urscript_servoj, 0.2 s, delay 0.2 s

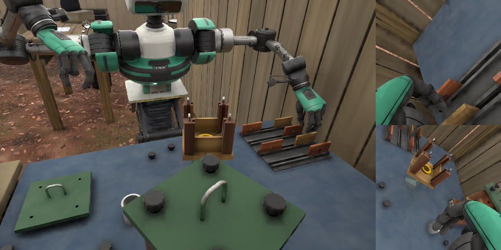R joints 132 89 -89 121 115 -80 -22, 405 -281 294, 13 -7 -99, 54 84 1, 44, tips 15 17 125, 23 76 126, 7 76 125, -10 40 66, -22 39 60. L joints 114 91 -109 111 62 -55 24, 509 453 87, 1 21 -98, -100 2 0, 24, tips 14 -27 125, 24 -66 126, 7 -67 125, -10 -41 66, -21 -39 60. Torso joints 198. Base. Camera 1057 -170 513, -82 26 -51, 30 95 0
servoj([2.3034, 1.5597, -1.5486, 2.1192, 2.0096, -1.3879, -0.3924]) # right
rq_move(138) # right
set_thumb([0.015, 0.017, 0.125]) # right
set_index([0.023, 0.076, 0.126]) # right
set_middle([0.007, 0.076, 0.125]) # right
set_ring([-0.010, 0.040, 0.066]) # right
set_little([-0.022, 0.039, 0.060]) # right
servoj([1.9961, 1.5921, -1.8979, 1.9401, 1.0884, -0.9570, 0.4223]) # left
rq_move(191) # left
set_thumb([0.014, -0.027, 0.125]) # left
set_index([0.024, -0.066, 0.126]) # left
set_middle([0.007, -0.067, 0.125]) # left
set_ring([-0.010, -0.041, 0.066]) # left
set_little([-0.021, -0.039, 0.060]) # left
set_torso([0.198])
set_base([0.000, 0.000, 0.0000])

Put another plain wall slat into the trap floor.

servoj([2.3030, 1.5588, -1.5490, 2.1185, 2.0095, -1.3878, -0.3923]) # right
rq_move(139) # right
set_little([-0.021, 0.039, 0.059]) # right
servoj([1.9855, 1.5870, -1.9035, 1.9385, 1.0705, -0.9476, 0.4447]) # left
set_thumb([0.015, -0.027, 0.125]) # left
